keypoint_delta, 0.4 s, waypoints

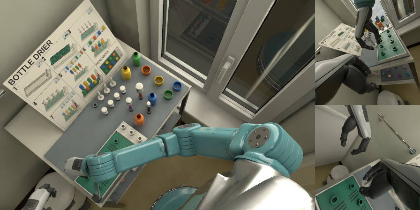R -250 951 120, 0 100 0, -97 0 25, 20, tips 15 27 124, 21 62 126, 4 62 125. L -348 952 20, 0 100 0, -11 0 -99, 30, tips 15 -24 125, 21 -69 126, 4 -69 125. Base. Camera 1035, 1 93 36, 100 -1 0

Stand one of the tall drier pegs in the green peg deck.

R499524482486501504515501497t500502499i501498499m500499500 L500500500500500496501500505t500500500i500500500m500500500
